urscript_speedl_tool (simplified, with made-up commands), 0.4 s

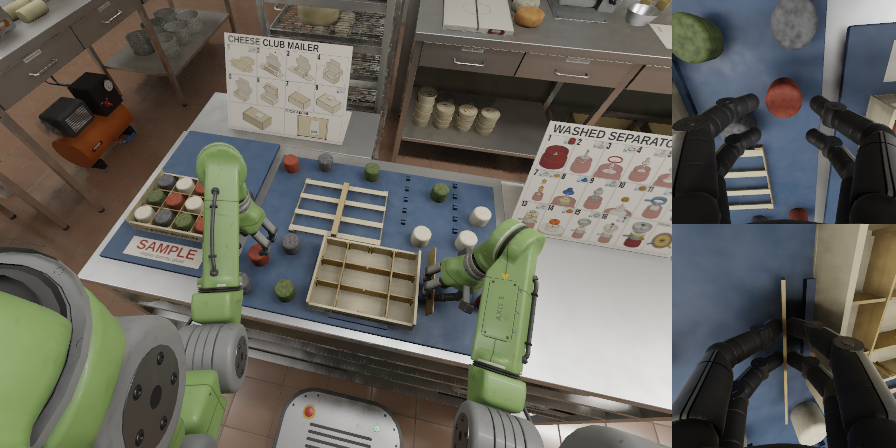R 235 709 286, -30 95 7, -93 -31 20, 0, tips 18 -7 148, 18 9 148, -18 9 148, -18 -7 148. L -200 644 381, 0 100 0, -95 0 30, 46, tips 18 31 147, 18 -31 147, -18 -31 147, -18 31 146. Base. Head 12 56. Camera 748, 0 83 56, 100 0 0

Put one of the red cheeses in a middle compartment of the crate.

right: speedl(in_tool([0.003, 0.062, -0.136, 0.01, 0.02, 0.01]), a=5)
right: rq_move(255)
right: set_thumb([0.000, 0.050, -0.038])
right: set_index([0.000, -0.073, -0.056])
right: set_middle([0.000, -0.073, -0.058])
right: set_ring([0.000, 0.079, -0.060])
left: speedl(in_tool([0.000, 0.000, 0.000, 0.00, 0.00, 0.00]), a=5)
left: rq_move(162)
left: set_thumb([0.000, 0.000, 0.000])
left: set_index([0.000, 0.000, 0.000])
left: set_middle([0.000, 0.000, 0.000])
left: set_ring([0.000, 0.000, 0.000])
set_base([0.000, 0.000, 0.000])
set_head([0.00, 0.00])
